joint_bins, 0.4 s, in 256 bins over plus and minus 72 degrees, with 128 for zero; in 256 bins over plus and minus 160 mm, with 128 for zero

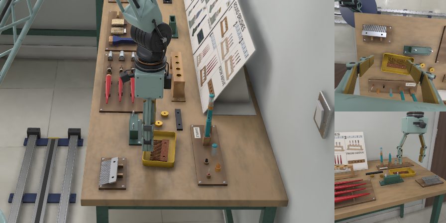R joints 50 32 121 0 26 45, 441 -491 109, 1 -1 -100, 100 -9 1, 124. Torso joints 109. Base. Camera -917 -412 1136, 82 -8 -57, -6 -100 5

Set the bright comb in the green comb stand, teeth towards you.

127 122 147 127 115 128 180 128 128 128 128
